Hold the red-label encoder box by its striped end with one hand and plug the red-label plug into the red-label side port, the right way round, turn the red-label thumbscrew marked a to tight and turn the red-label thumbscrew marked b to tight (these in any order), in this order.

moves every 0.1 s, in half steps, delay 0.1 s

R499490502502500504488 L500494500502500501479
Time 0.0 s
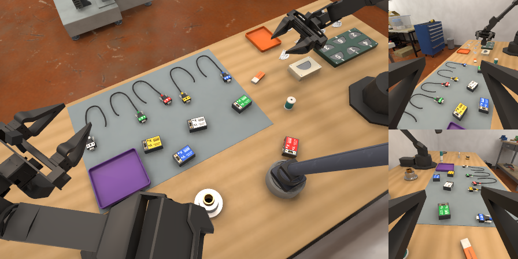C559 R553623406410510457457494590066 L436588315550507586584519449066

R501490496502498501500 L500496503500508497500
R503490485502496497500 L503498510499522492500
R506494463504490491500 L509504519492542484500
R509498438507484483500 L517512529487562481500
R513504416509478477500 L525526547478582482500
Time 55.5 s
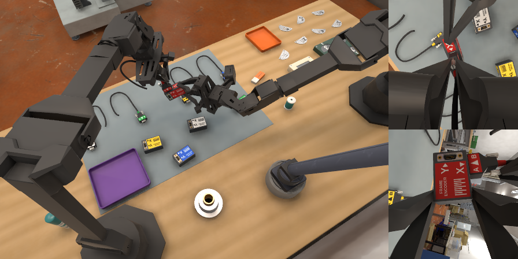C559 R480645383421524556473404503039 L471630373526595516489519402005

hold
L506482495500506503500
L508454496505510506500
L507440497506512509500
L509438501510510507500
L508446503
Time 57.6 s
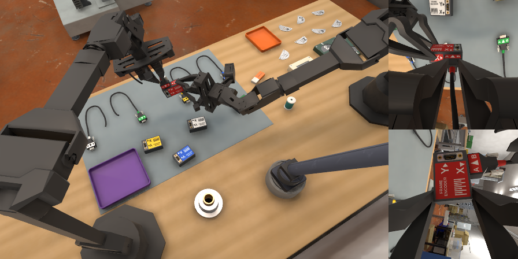C559 R479641382420521556477403504039 L468624368527594521405529491012

L488492511530604513500
L488494514527598514500
L491492516524580512500
L495490514521560508500
L499488512514534505500
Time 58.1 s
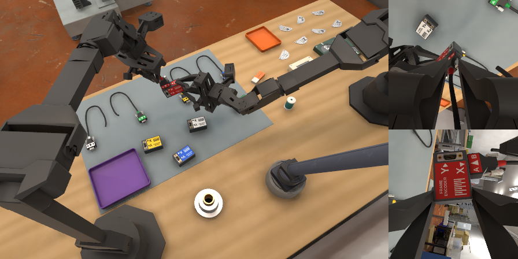C559 R479641382420521556478403504039 L465625369531593518420516558012

L500488510509516501500
hold
hold
L500484507501500498503
L498484510500500497500
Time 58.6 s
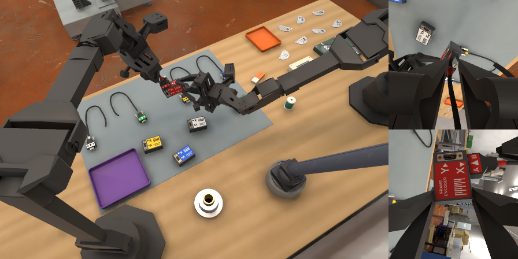C559 R479641382420521556478403505039 L465625370532593517433510574012

L496484512498500496500
L495486514498500496500
L500492510498500496500
L505498506
L508502506
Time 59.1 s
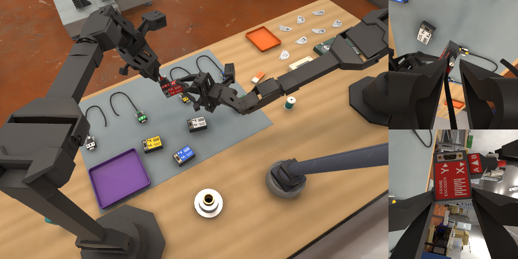C559 R479641382420521556478403505039 L464625371533593513433513573015

L508502506
L508500506
hold
hold
L506496502
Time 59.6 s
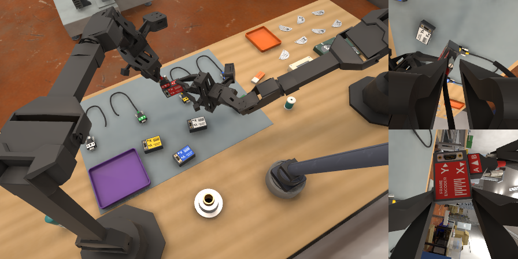C559 R479641382420521556478403505039 L465626372534593513433514573015

L506494502501502498496
L507492500
L507488500
hold
L507486500504510501496
L508486503520548507500
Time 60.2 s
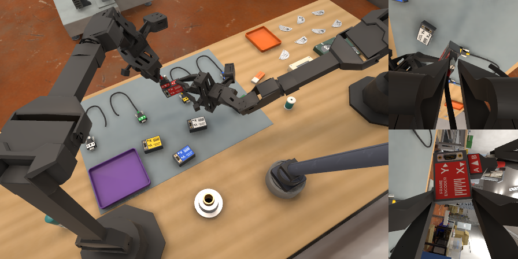C559 R479641382420521556478403505039 L465627371534593512433514573011

L505486503537594514497
L507486505549626517500
L505486503550630516500
L505484503538594512507
L505482503521542505510
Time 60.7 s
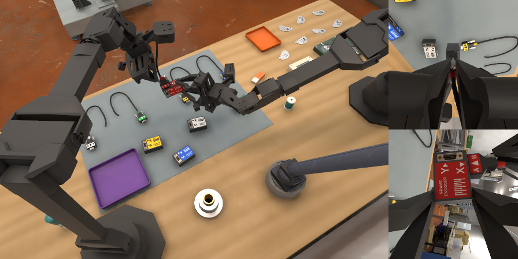C559 R479641382420521556478403505039 L465627371533594512489491599005

L505482503493470495505
L503482502475414487500
L505482503461376482500
L505482503459372481500
L505482503473408486500
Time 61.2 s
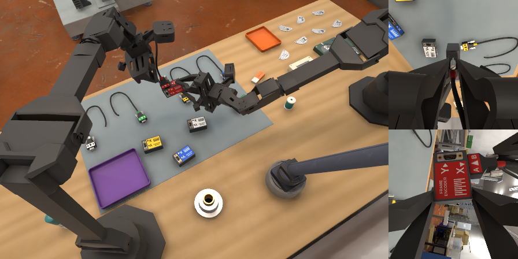C559 R479641382420521556478403505039 L465627371533594512468499595010

L505482503492460494496
L502482504517532504500
L503482502536588511500
L503482502550626516500
L503482502552630517500
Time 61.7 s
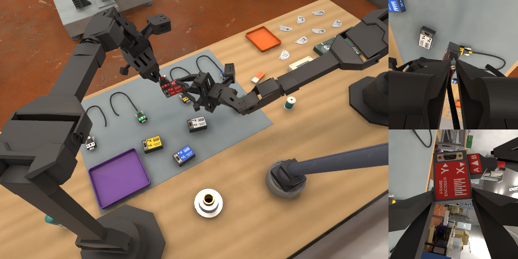C559 R479641382420521556478403505039 L465627371533594512444509582006

L502482504538592512500
L502482504519540504510
L502482504493470495505
L503482502475414487500
L503482502461376482500
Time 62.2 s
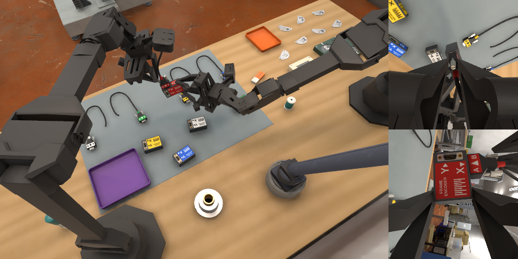C559 R479641382420521556478403505039 L465627371533594512504486599011

L505482503459372481500
L505482503473408486500
hold
hold
L503482502
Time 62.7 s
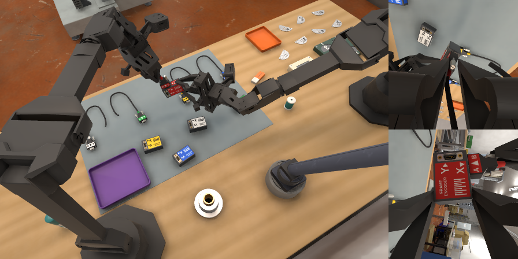C559 R479641382420521556478403505039 L465627371533594512435514574011

L503482502507508500496
L503482502521546505500
L503482502538592512500
L503482502549626517500
L503482502552630517500
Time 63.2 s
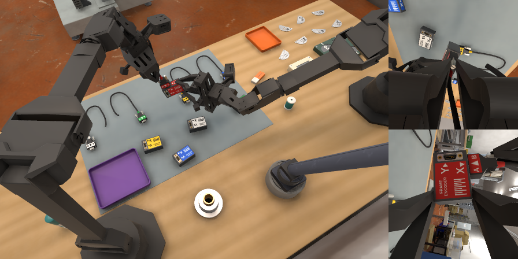C559 R479641382420521556478403505039 L465627371533594512452506587006

L503482502538592512497
L503482502519540504505
L504482505495470494500
L504480508476414486500
L504480508462376481500
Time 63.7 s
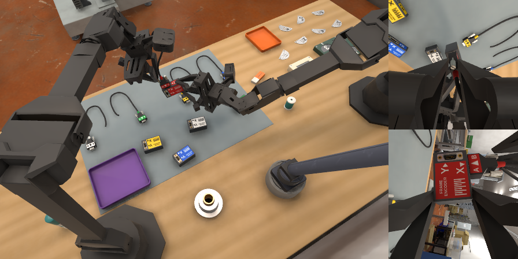C559 R479641382420521556478403505039 L465627371533593512504486599011

L504480508462372481500
L504480508475408487500
L505480506493460493496
L507480505518532503500
L505480506538588512500
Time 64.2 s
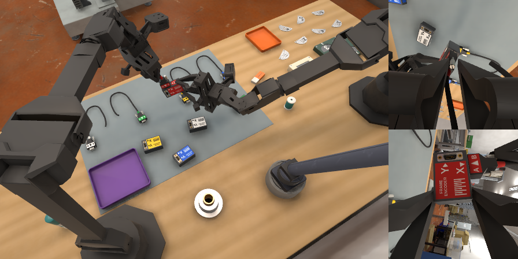C559 R479641382420521556478403505039 L465627372533593513435513575006

L505480506551624518497
L507480505552628520500
L505480503540594513500
L502480504521542505510
L502480504496470495505
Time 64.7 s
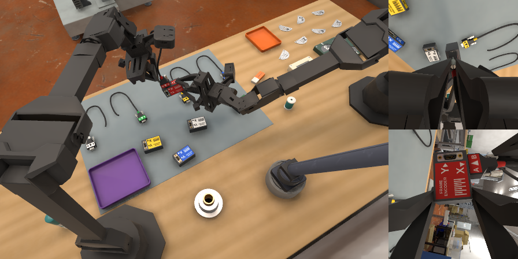C559 R479641383420521556478403505039 L465627372533593513503485599005

L502480504476414486500
L504480505462376481500
L505480503461372480500
L503480502473408486500
L503480502490460493496
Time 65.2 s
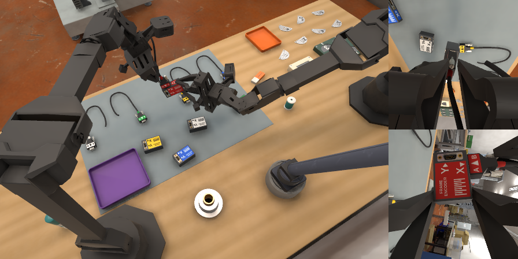C559 R479641382420521556478403505039 L465627372533593513458502591010

L505480503518532503500
L505480503536588511500
L505480503549626517500
L505480503551630518500
L503480502540594513500
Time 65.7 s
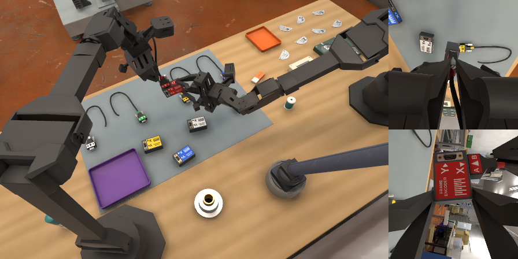C559 R479641382420521556478403505039 L465626372533593513470498595006

L502480504521542505510
L502480504495470494505
L502480504476412486500
L502480504462376481500
L502480504461372480500
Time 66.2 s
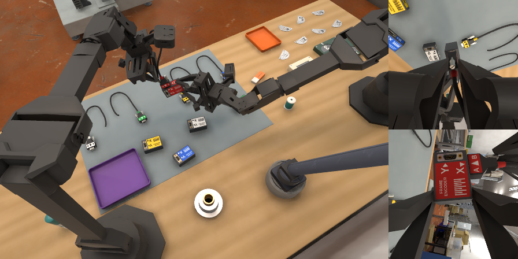C559 R479641382420521556478403505039 L465626372533593513488491599011

L502480504473408486500
L502480504490460493496
L503480502517532504500
L505480503538588512500
L505480503551626518497
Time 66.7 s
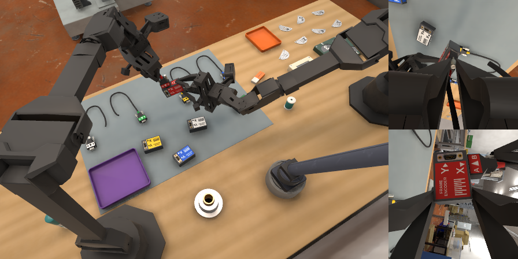C559 R479641382420521556478403505039 L465626372533593513438511578006

L503480502551630518500
L503480502538592512500
L502480504521542505510
L502480504496470495505
L502480504476414486500
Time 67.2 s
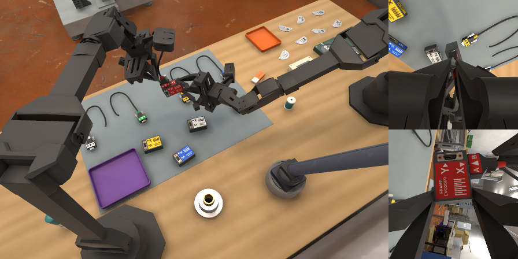C559 R479641383420521556478403505039 L465626372533593513508484598009

L502480504462376481500
L502480504461372480500
L502480504473408486500
L502480504489452492500
hold
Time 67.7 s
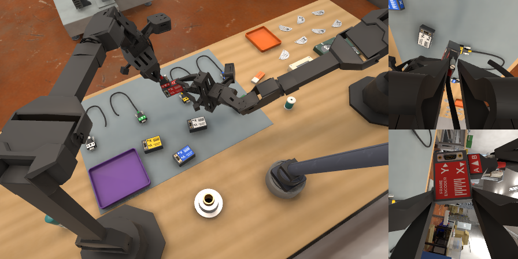C559 R479641382420521556478403505039 L465626372533593513439511578010

hold
L502480504523546506496
L502480504540592513500
L500482503551630518500
L500482503551630518500
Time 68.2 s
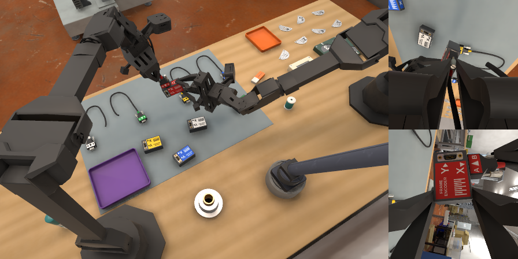C559 R479641382420521556478403505039 L465626372533593513444509582006

L502482504538592512500
L502480504521540505505
L500480503495468494500
L500478503475414487500
L500476503462376481500
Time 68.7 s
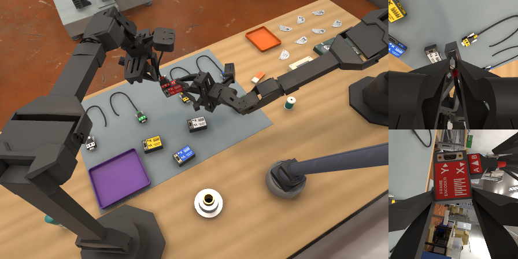C559 R479641382420521556478403505039 L465626372533593513504485599011

L500476503459372481500
L500476503473408486500
L500476503490460493496
L500476503518532503500
L499476504538588512500
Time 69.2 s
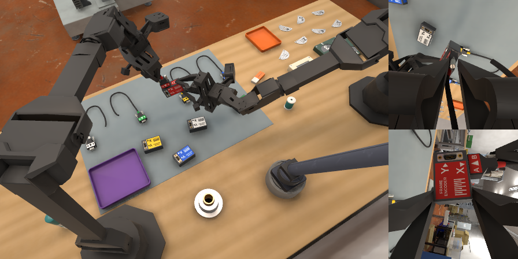C559 R479641382420521556478403505039 L465626372533594512435513575006

L499476504552624517497
L499478504552628517500
L500478503540592513500
L500478503521540505510
L500478503496468495505
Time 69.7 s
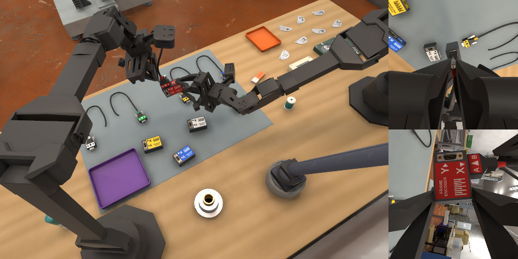C559 R479641383420521556478403505039 L465626371533593512499488599005

L502478504475414487500
L502478504462376481500
L504478505461374480500
L504478505473408486500
L504478505492460494496
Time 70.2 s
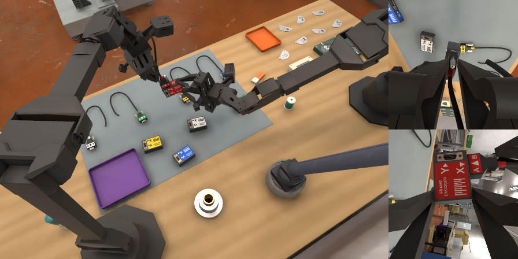C559 R479641382420521556478403505039 L465626371533593512450506587010

L502480504517532504500
L502480504538588512500
L502480504552624517500
L502480504552628517500
L500480503540592513500
